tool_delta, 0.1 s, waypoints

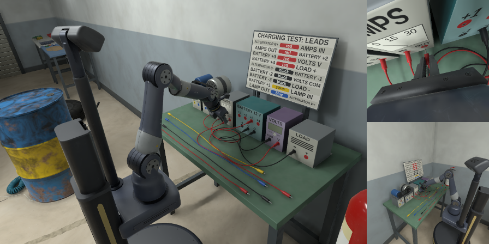R 160 674 1193, 42 87 28, 56 -1 -83, 11. Base. Camera 723, -5 48 87, 100 10 0

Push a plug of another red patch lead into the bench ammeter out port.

R509500504502500499489 B500500500
